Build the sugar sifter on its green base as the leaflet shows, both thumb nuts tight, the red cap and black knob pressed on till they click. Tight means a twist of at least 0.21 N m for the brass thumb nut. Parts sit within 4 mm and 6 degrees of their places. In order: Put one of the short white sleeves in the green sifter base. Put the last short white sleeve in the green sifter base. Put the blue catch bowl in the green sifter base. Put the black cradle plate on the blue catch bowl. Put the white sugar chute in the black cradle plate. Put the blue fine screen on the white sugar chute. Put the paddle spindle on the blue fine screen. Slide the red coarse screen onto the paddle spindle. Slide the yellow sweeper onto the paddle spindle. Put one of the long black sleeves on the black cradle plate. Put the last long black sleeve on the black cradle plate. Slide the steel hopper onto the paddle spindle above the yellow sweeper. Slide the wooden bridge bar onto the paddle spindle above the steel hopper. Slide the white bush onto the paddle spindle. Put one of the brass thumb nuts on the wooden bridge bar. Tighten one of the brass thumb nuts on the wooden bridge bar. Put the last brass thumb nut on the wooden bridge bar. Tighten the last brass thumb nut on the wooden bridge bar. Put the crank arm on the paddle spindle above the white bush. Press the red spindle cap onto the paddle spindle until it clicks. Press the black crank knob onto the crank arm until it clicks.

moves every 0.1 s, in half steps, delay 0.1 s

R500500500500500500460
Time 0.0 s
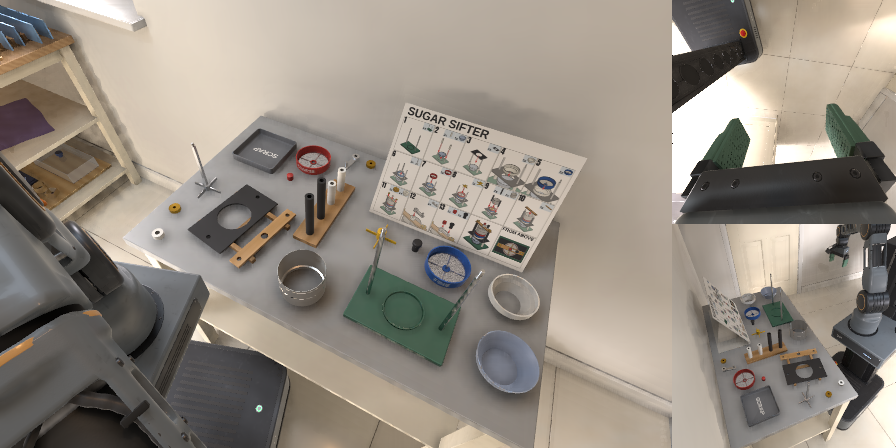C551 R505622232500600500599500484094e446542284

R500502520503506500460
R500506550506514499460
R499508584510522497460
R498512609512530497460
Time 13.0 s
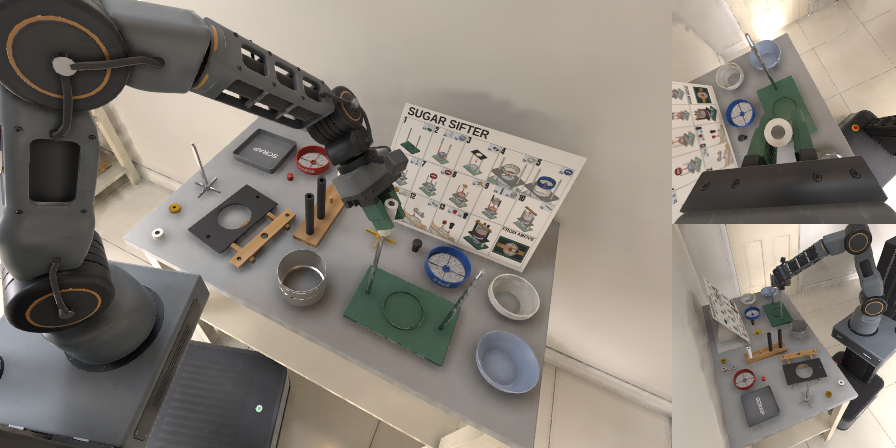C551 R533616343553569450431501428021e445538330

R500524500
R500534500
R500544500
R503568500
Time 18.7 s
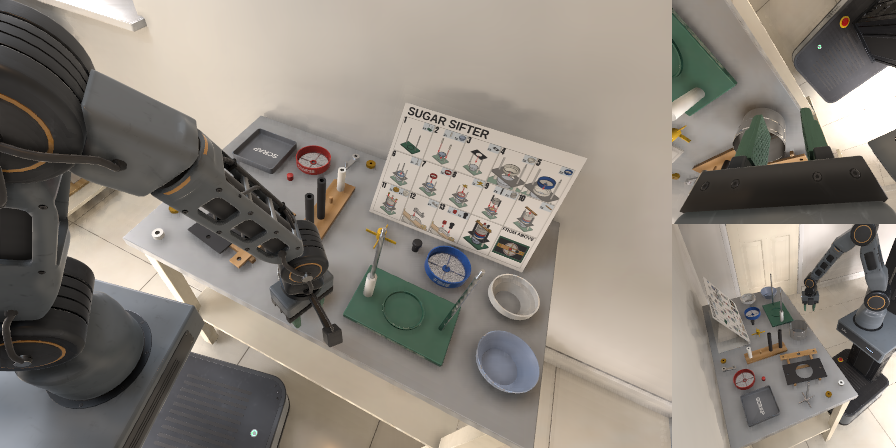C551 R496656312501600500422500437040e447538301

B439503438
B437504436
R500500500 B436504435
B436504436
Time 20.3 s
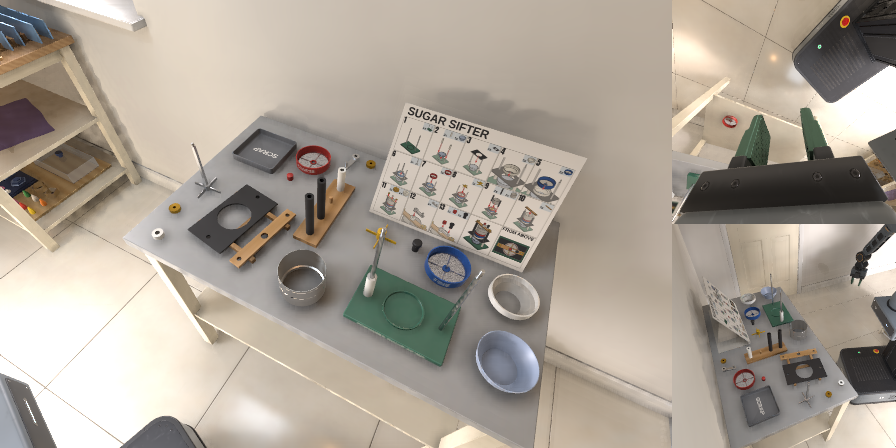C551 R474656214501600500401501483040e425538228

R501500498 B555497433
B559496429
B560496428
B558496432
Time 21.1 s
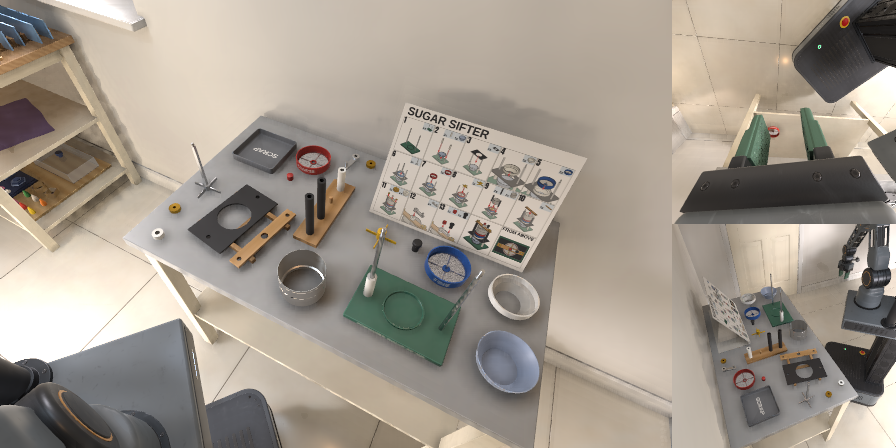C551 R502656206500600499402500522040e461538237

R497500500 B511499490
R500500503 B504499504
B506499517
B511499529
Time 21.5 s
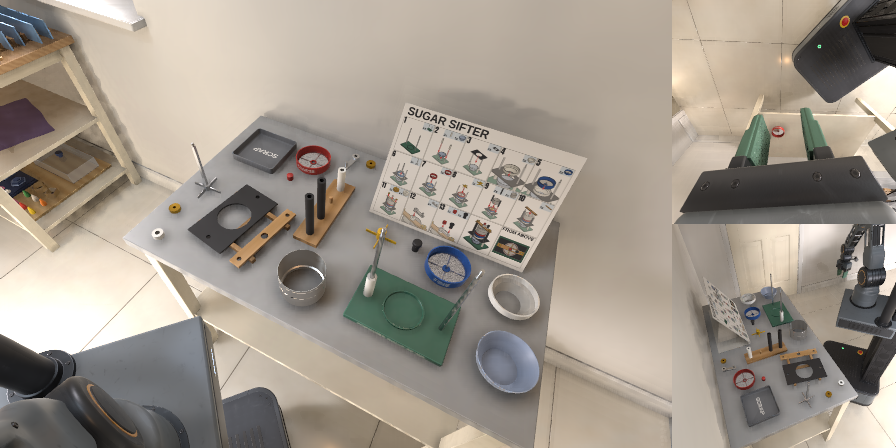C551 R506656207501600499403501523040e468538239

B516500540
B520500551
B524501559
R502500501500498500500 B527501567
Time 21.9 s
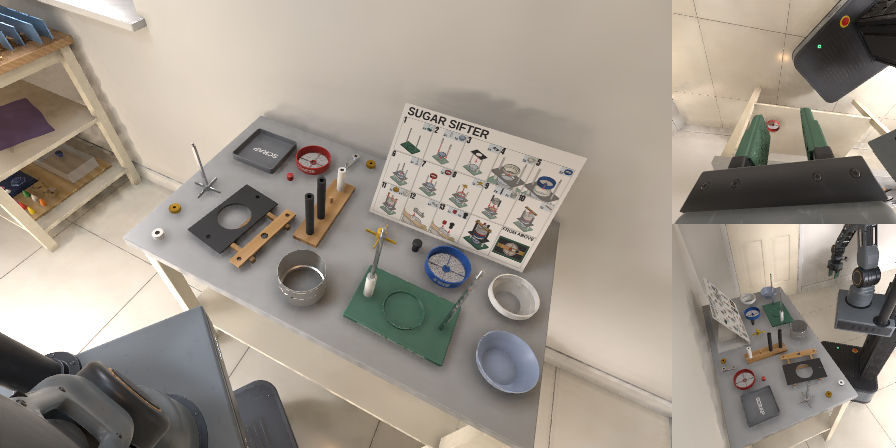C551 R518656220501600499401501512040e474538245

B530501573
B532502577
B532502580
R500500503 B533502580
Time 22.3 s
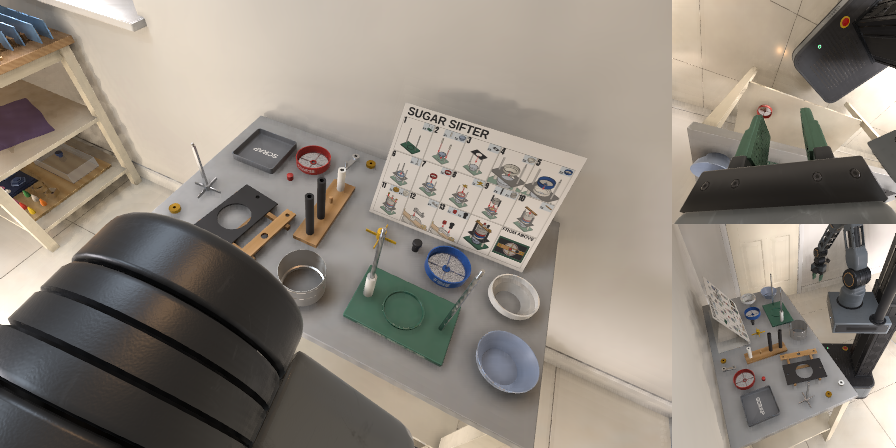C551 R538656251501600500401501486040e490538266

B532502577
B531502575
B528502569
B525502561
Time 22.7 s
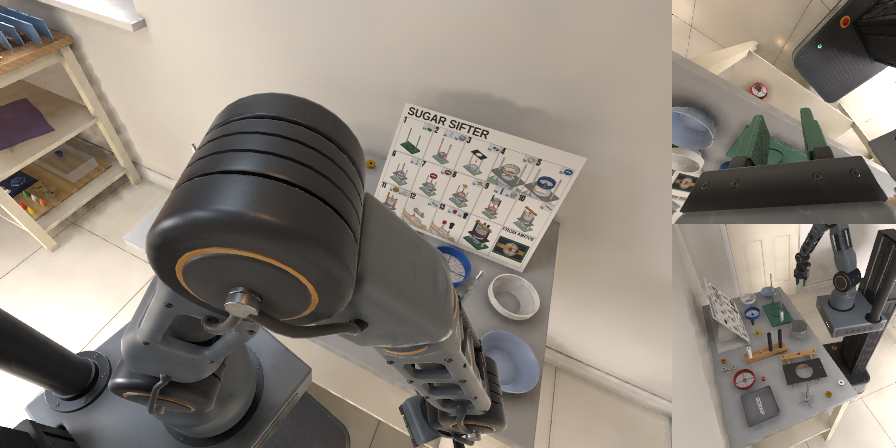C551 R547656278501600500406501467040e497538282

R500500497 B521502552
B517501541
B513501529
B508501517
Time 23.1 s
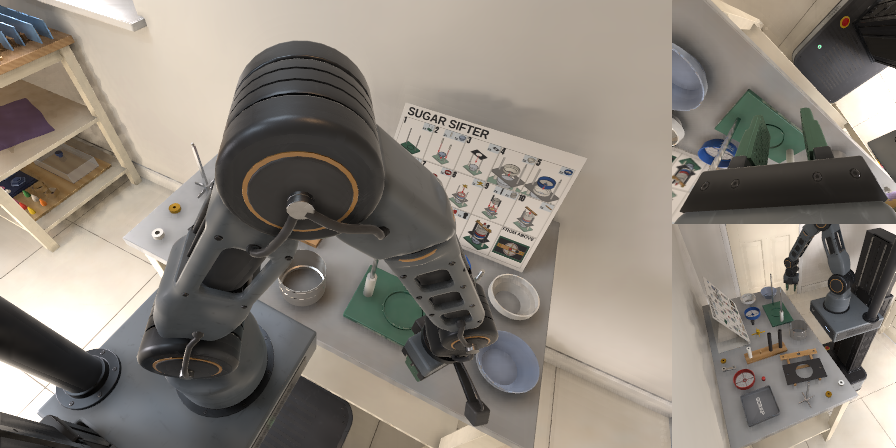C551 R550656299501600500412501453040e500538296

R501498498500502500500
R500498497
hold
hold
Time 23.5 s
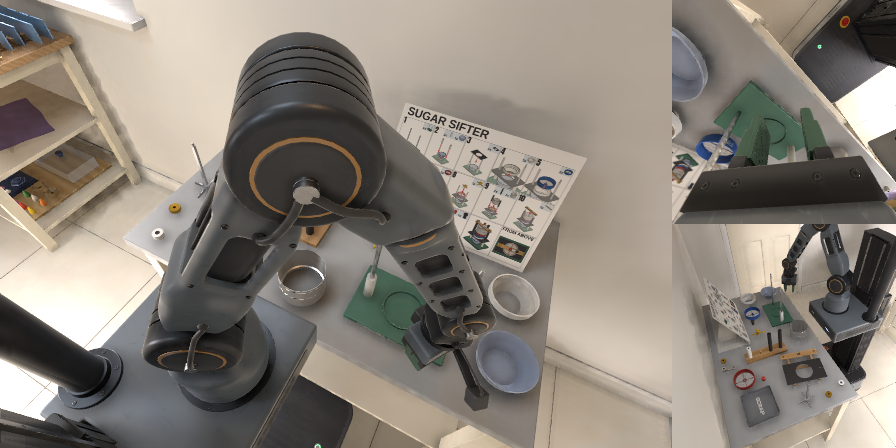C551 R551656302501600500412501452040e500538299

hold
R500496503 B500500500
R502480521
R503460542
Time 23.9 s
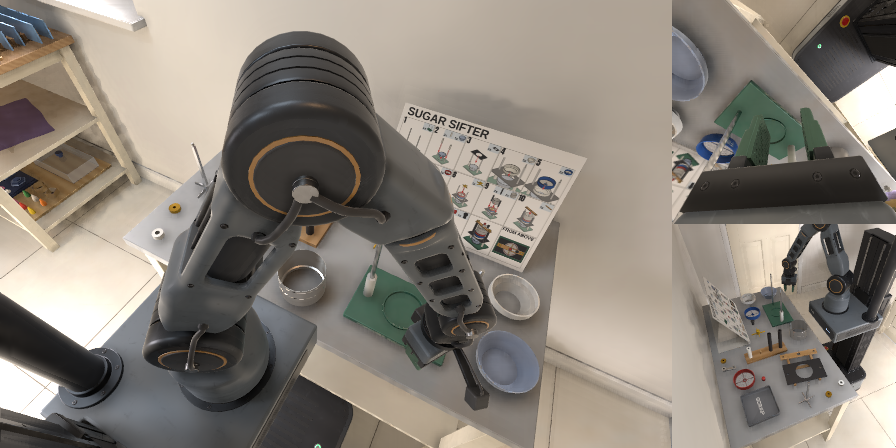C551 R551655303501600500412501452040e500538299

R506440562
R508426579
R507420588500498500500
R503424590498496499500
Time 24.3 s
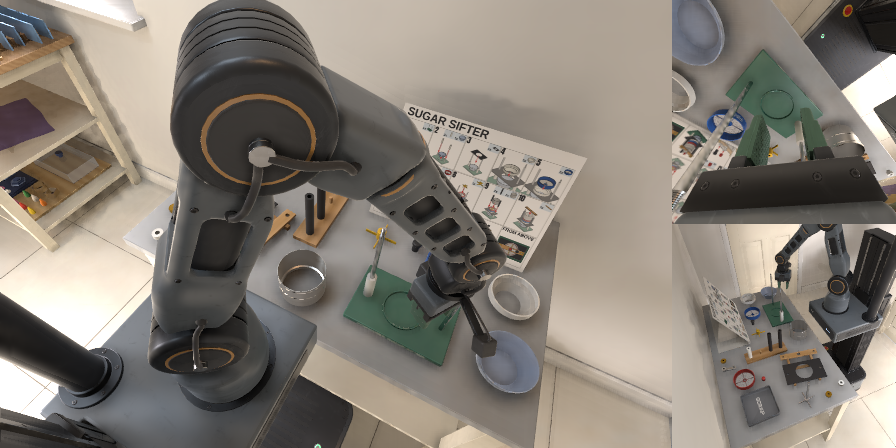C551 R552641318501600499412501452040e492535303

R497436598497492498500
R489450604492488497500
R478472609488480493500
R470490610487474490500
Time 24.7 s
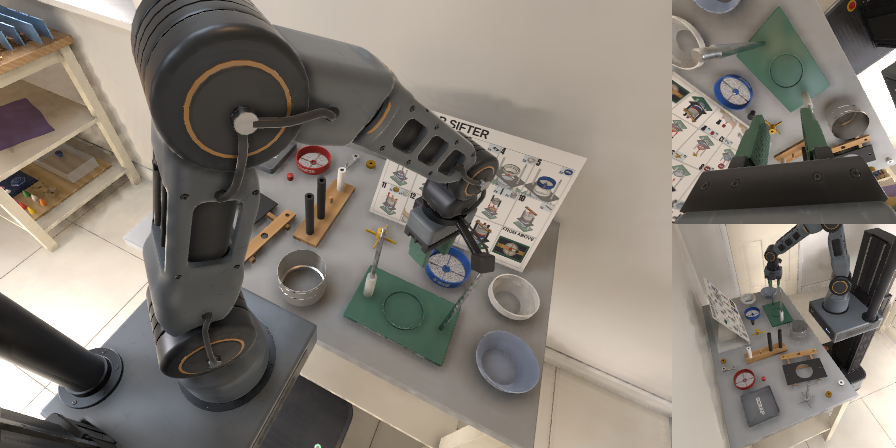C551 R551628340504600495416501445040e486533307

R461510608485470486500
R458524603482466484500
R454534601483466482500
R453540600484464481500
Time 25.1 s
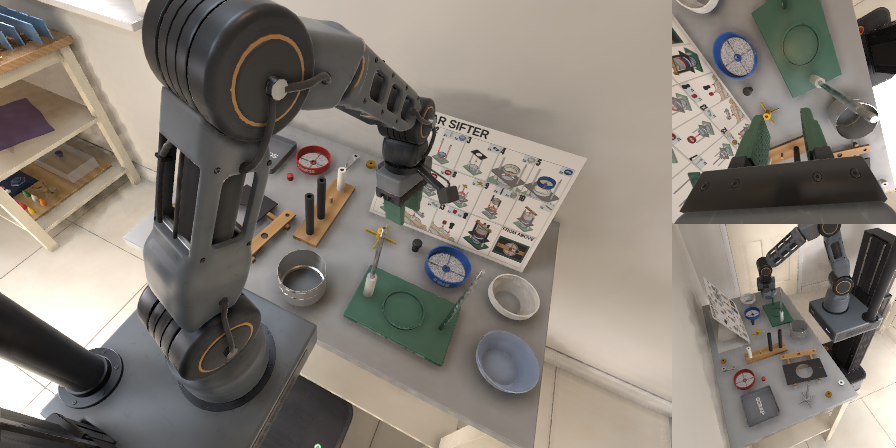C551 R542631364518597484432500427040e486535317

R454540598487464480500
R453540600487464480500
R453540600488464479500
R454540601490462477500
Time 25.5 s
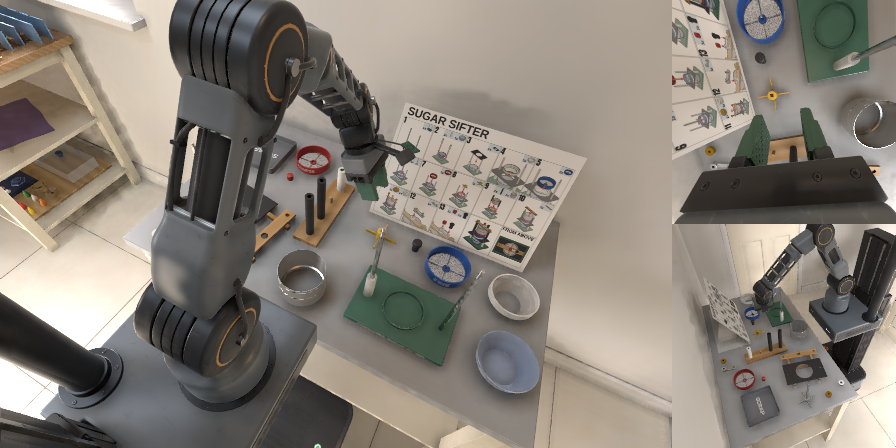C551 R530640389540590481457500410040e483543337

R453540602491462476500
R453540602494464475500
R453544602496464475500
R457548598498466476500
